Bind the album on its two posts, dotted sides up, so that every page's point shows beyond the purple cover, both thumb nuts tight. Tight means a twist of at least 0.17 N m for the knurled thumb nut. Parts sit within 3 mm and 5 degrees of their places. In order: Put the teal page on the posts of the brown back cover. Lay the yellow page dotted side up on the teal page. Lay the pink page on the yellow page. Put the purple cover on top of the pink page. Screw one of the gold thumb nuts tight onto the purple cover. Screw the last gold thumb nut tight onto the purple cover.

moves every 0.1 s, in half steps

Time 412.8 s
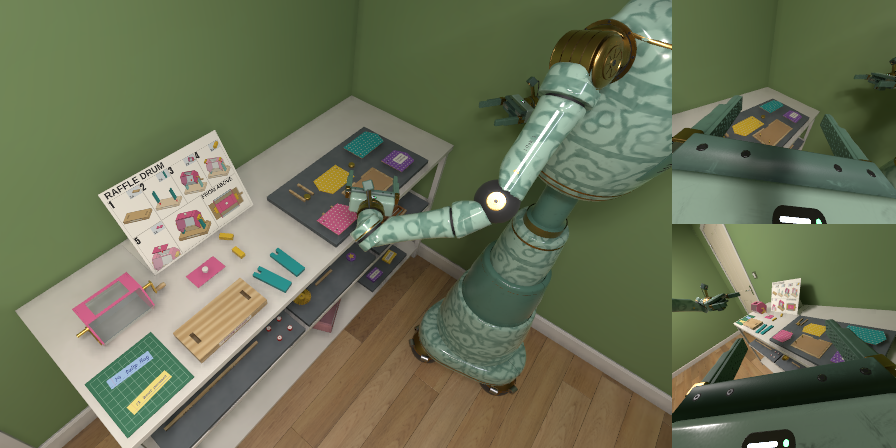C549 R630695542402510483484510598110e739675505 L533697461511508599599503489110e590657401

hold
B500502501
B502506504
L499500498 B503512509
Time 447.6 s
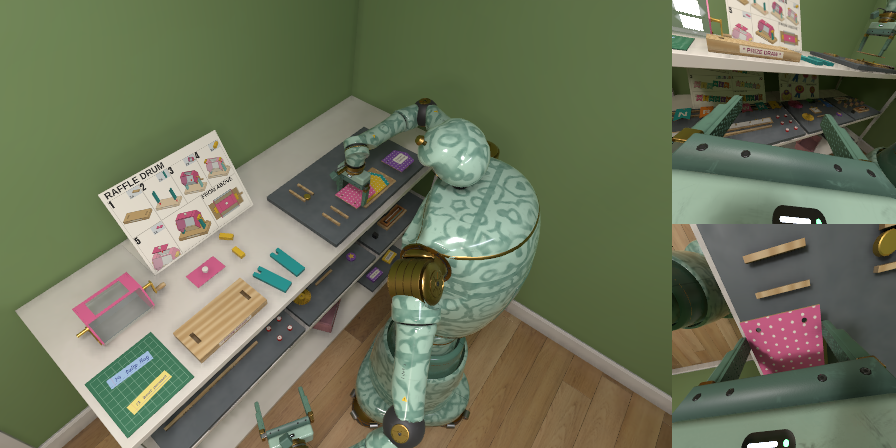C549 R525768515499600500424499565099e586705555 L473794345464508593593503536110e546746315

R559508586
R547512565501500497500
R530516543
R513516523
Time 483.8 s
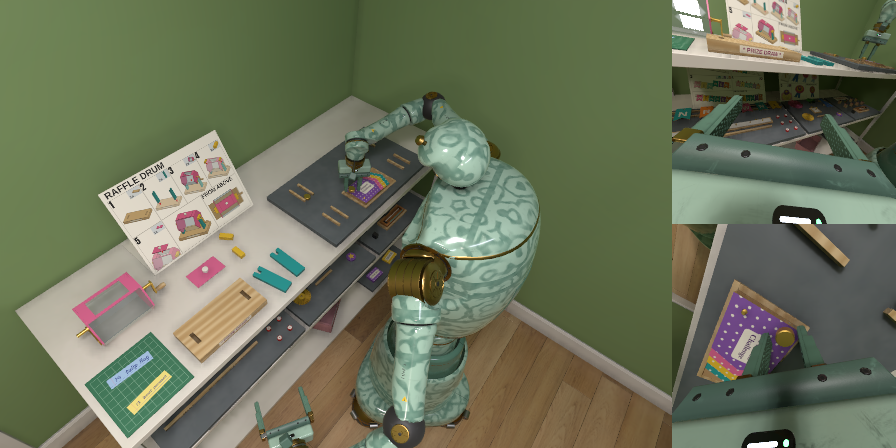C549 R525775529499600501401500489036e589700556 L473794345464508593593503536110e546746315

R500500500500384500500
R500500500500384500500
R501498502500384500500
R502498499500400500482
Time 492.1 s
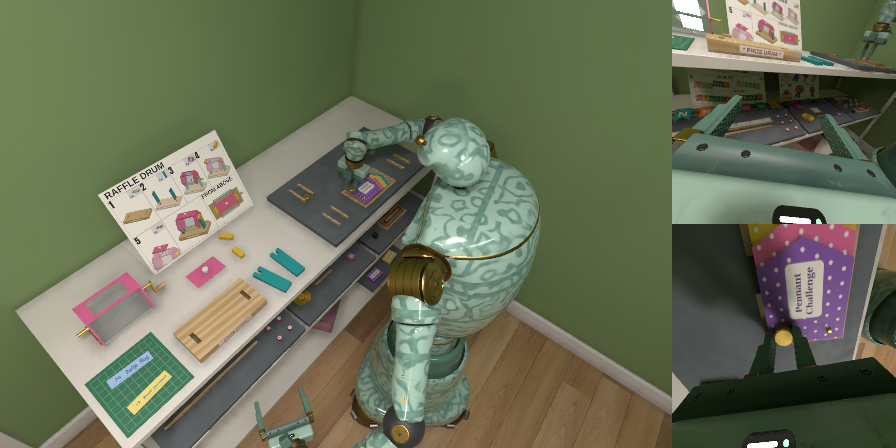C549 R524775529499600501582501443024e593722553 L473794345464508593593503536110e546746315

R502500499500502500512
hold
hold
hold
R500496500
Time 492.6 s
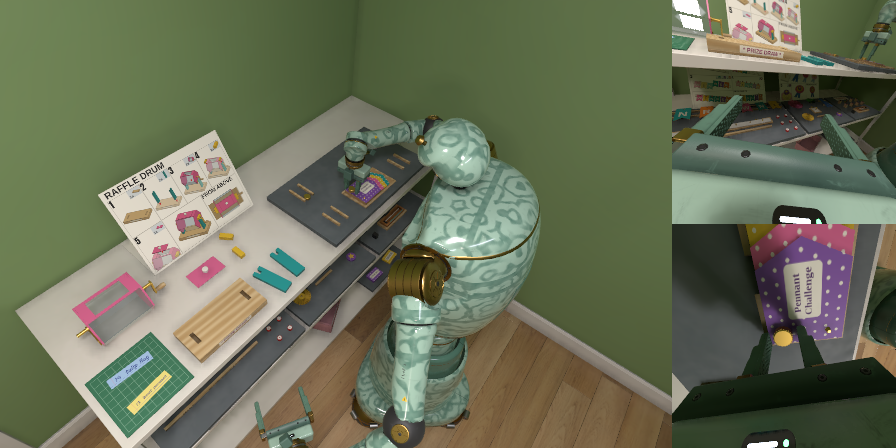C549 R524775529499600501582501443036e593722553 L473794345464508593593503536110e546746315

R500480500
R494462499500494500500
R479458498505464507500
R467462494509434513500
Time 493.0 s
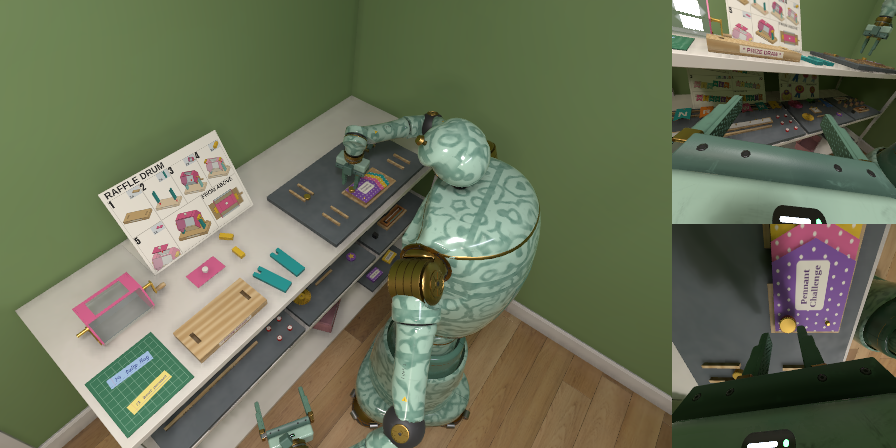C549 R521768528496600503591505459036e591718553 L473794345464508593593503536110e546746315

R463470492514420517500
R461478493517414517500
R461486493520414515500
R461488493524414513503e487478502
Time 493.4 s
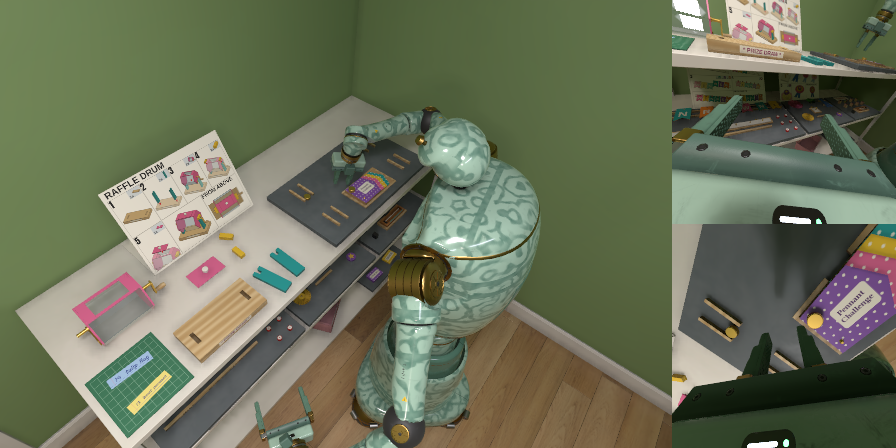C549 R513764527480598510596517524038e589714554 L473794345464508593593503536110e546746315

R460490491526414509500e483476500
R460492491525414505500
R458496492524414500500
R458498492525414497504
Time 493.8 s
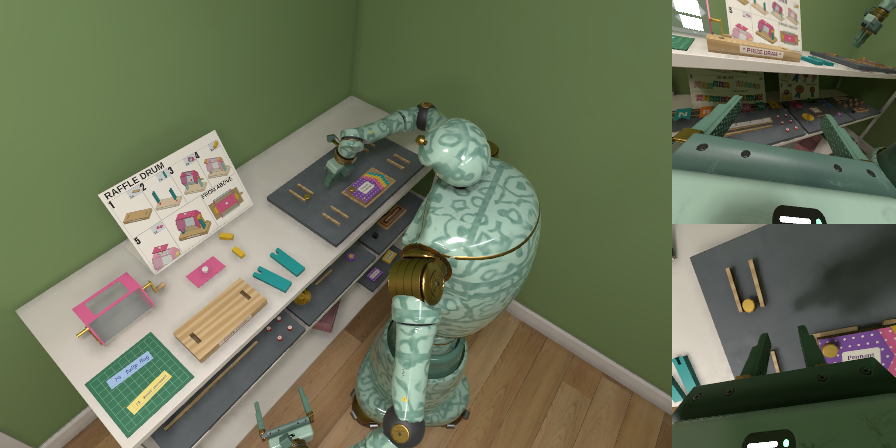C549 R503762525471595512559508580043e584709553 L473794345464508593593503536110e546746315

R458500492524414493500
R458502492523414487500
R458504492517414483500
R459506494514414478503
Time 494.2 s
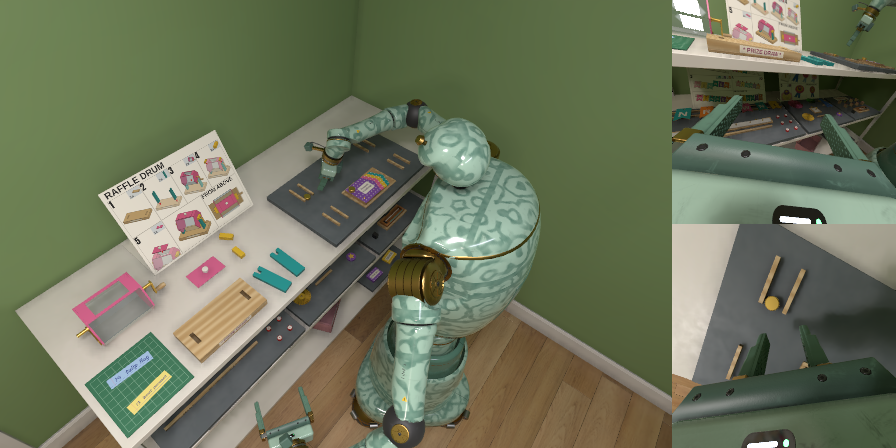C549 R494763523475597509497490599046e574705550 L473794345464508593593503536110e546746315

R461510493510414476500
R461512493505418472500
R464514493500424471500
R467516494496434473500
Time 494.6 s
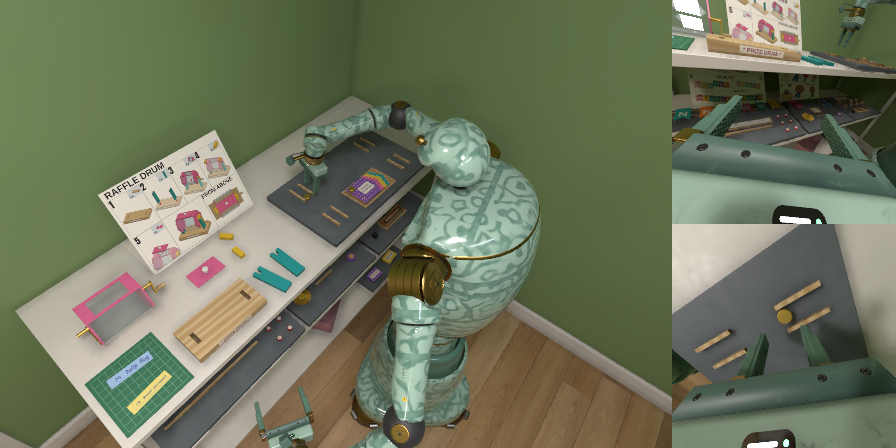C549 R486766522494600501440496580046e560700541 L473794345464508593593503536110e546746315

R478516496496460483500
R486516497498482494500
R496512501501494497500
R498506501
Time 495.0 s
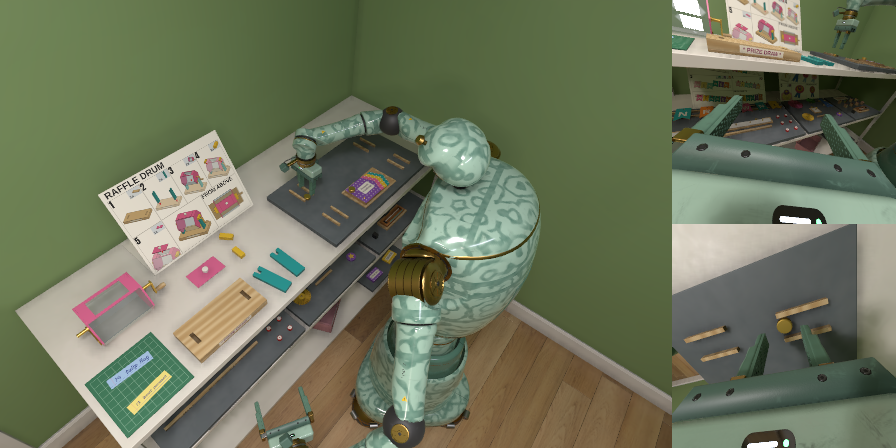C549 R483770521501600499429501571046e553701534 L473794345464508593593503536110e546746315

hold
hold
hold
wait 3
R503498501
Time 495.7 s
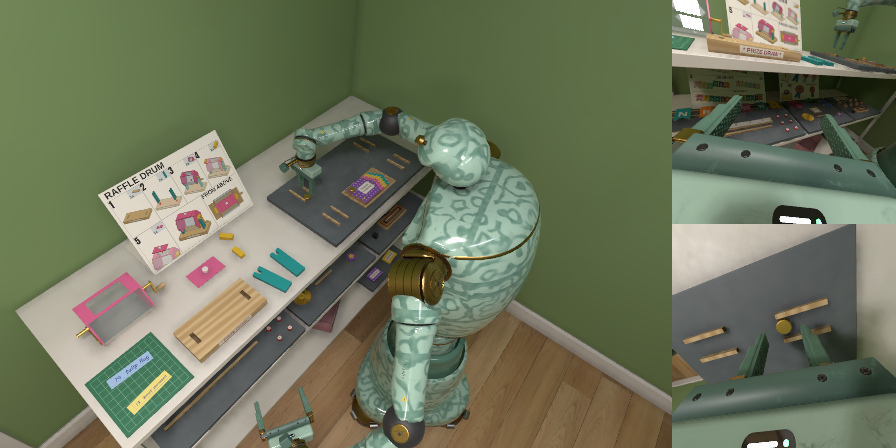C549 R483770521500600500429501571046e553702534 L473794345464508593593503536110e546746315

hold
hold
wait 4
R502512499
R503524501
